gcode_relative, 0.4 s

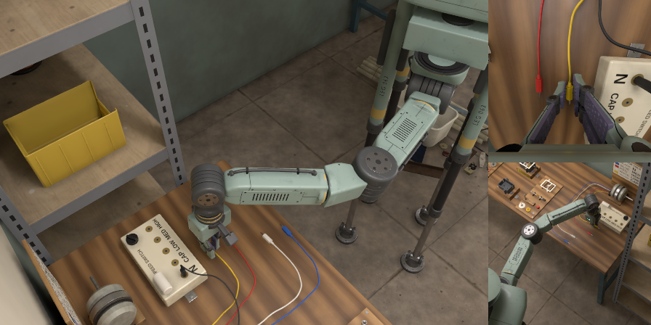R 821 -325 34, 2 -6 -100, 94 -33 4, 11. Camera 1270 64 1042, -54 -34 -77, -49 87 -4

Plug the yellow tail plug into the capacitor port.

G91 G1 X4.1 Y-2.1 Z22.8 A7.3 B-10.3 C-9.6 S0.2
